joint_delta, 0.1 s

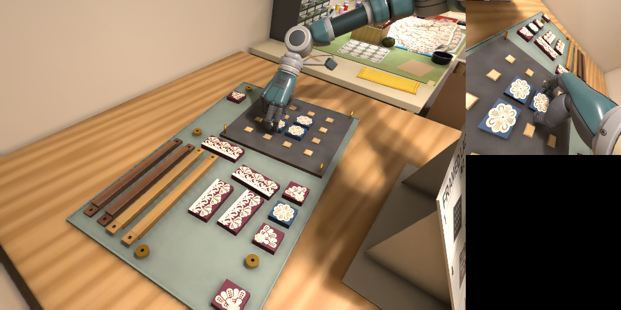R joints 69 64 -97 77 129 -52 -87, 504 -309 35, 0 0 -100, 21 98 0, 46, tips 15 16 124, 23 77 125, 6 77 125, -10 42 56, -22 41 51. Torso joints 695. Base. Camera 407 396 522, 23 -71 -66, -94 -34 3

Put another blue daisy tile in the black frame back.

R500500500500500500500505t500498500i500503500m500503500r500500500l500500500
